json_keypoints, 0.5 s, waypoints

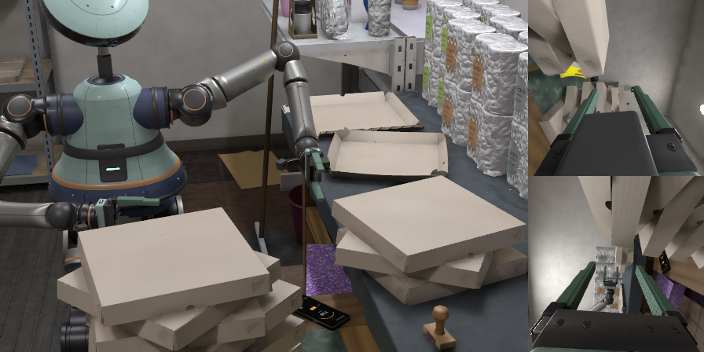R 475 112 129, 24 97 0, -2 0 -100, 76. L 387 520 146, 100 -3 -2, 2 1 100, 66. Camera 2247 164 979, -91 11 -39, 13 99 -3
{"right": {"points": [446.6, -4.2, 129.4, 476.2, 112.1, 177.0, 474.1, 112.5, 81.5]}, "left": {"points": [267.3, 524.2, 148.2, 387.9, 520.7, 189.6, 386.6, 519.9, 103.3]}}

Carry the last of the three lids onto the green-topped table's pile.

{"right": {"points": [384.7, 123.1, 115.9, 392.1, 242.9, 163.5, 391.2, 242.8, 67.9]}, "left": {"points": [201.2, 682.9, 147.6, 317.8, 710.4, 191.4, 317.7, 712.6, 105.1]}}
